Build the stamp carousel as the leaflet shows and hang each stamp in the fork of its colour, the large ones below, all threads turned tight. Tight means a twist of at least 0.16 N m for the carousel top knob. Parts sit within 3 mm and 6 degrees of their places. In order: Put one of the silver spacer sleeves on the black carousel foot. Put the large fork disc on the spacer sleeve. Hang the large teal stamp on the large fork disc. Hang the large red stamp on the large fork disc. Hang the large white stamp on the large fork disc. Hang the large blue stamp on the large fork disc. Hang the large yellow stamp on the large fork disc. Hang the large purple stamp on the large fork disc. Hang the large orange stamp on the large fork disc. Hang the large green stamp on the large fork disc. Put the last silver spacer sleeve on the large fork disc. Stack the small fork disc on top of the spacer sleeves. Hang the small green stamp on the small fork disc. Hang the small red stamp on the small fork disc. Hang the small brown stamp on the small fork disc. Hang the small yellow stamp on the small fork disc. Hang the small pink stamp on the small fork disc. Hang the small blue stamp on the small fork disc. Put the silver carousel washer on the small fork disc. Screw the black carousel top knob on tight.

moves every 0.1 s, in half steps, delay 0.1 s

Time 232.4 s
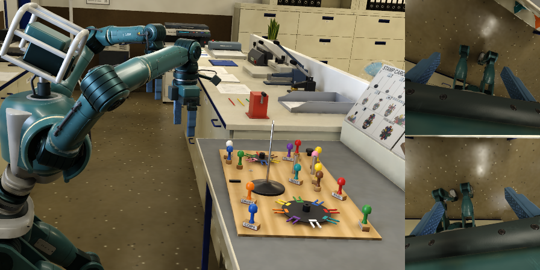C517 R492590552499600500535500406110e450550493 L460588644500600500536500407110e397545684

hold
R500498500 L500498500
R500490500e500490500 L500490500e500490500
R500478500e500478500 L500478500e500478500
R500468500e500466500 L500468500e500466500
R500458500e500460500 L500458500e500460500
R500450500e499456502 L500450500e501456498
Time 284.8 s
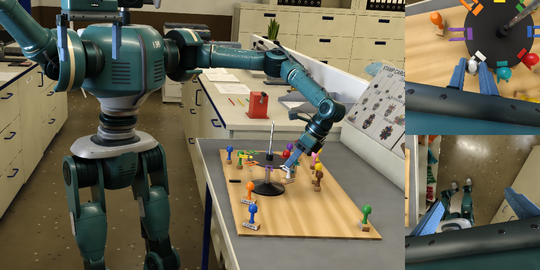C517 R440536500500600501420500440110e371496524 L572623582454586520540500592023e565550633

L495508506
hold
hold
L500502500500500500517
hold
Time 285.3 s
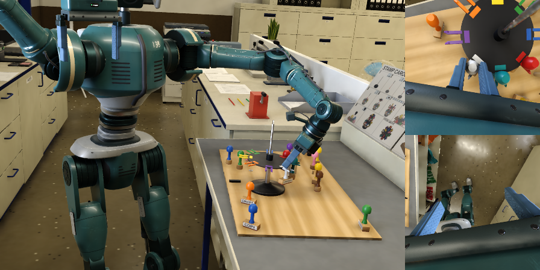C517 R440536500500600501420500440110e371496524 L571624584454586521540500592024e566550635

hold
hold
L503488499
L508468497
L511460496
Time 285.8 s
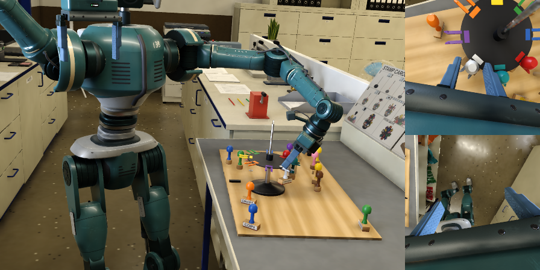C517 R440536500500600501420500440110e371496524 L572622584454586521540500592040e566550636

L509466495498496499500
L503478493500490496500
L499488488497480492500e501482512
L496492480496474489500e500484518
L491492472497468488500
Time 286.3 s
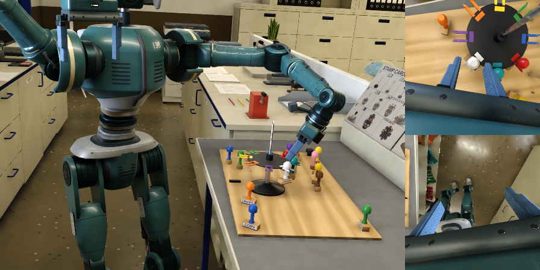C517 R440536500500600501420500440110e371497524 L573616582455588516533500594040e566546637

L485494462498466486500
L480498457498466486500
L477498451499466484500
L475500446499466484500
L472502442501468485500e498484472
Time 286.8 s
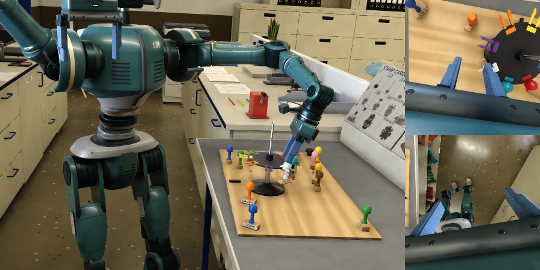C517 R440536500500600501420500440110e371497524 L569615572465594502503499600040e566544640

L468506438502466486500
L464510436502466486500
L461514437502466486500
L460518436504466487500
L458522435505466485500e484488432
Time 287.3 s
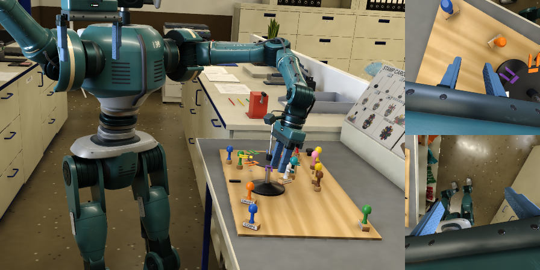C517 R440536500500600501420500440110e371496524 L560617556479598495473499596040e565541630

L458522435507466486500e478488425
L457522437506466487500e474494421
L456524439506466487500
L459522443508468488500
L463516451507472490500
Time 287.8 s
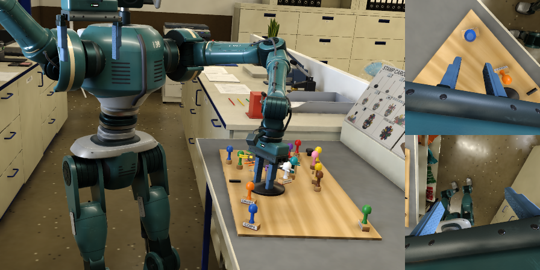C517 R440536500500600501420500440110e371496524 L546624537494600497442499581040e558539610

L473514465505478494500
L484508479504486495500
L494502490
L499500497
hold
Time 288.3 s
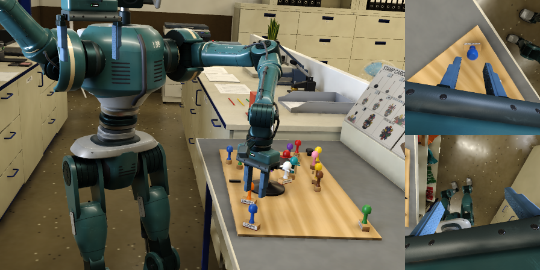C517 R440536500500600501420500440110e371496524 L541626531499600501431498572040e551541599

hold
L500518500
L500536500
L500548500e494518490
L500544500e494516490
L500536500
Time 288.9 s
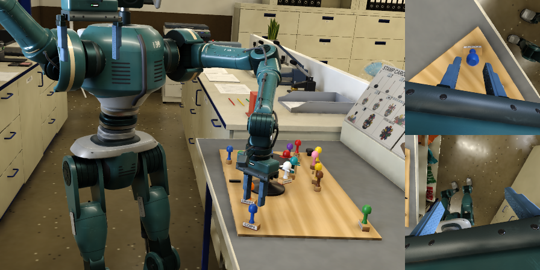C517 R440536500500600501420500440110e371496524 L541634531499600501431498572040e551544597

L500526500
L500514500
hold
hold
L500500500500500500460
L500500500
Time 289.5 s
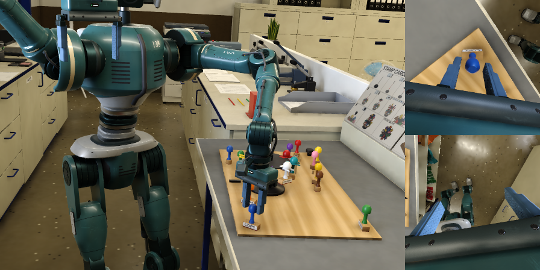C517 R440536500500600501420500440110e371496524 L541638531499600501431498572040e550547596

hold
hold
hold
hold
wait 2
L502484501
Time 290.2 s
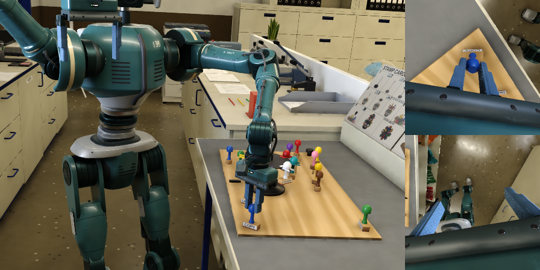C517 R440536500500600501420500440110e371496524 L541638531499600501431498572023e550547596

L509466504
L528454516500498500500
L549452528
L566454538500496500500
L577458548500496500500e528474558
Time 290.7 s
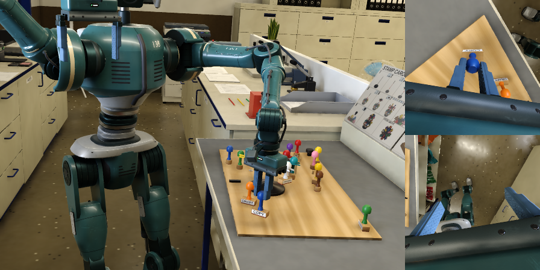C517 R440536500500600501420500440110e371496524 L548628535499600501430499572023e553543601

L581462557500496500500e528478562
L582464561500496500500e524478565
L580468565500494500500
L575472569502494501500
L574476573500494500500
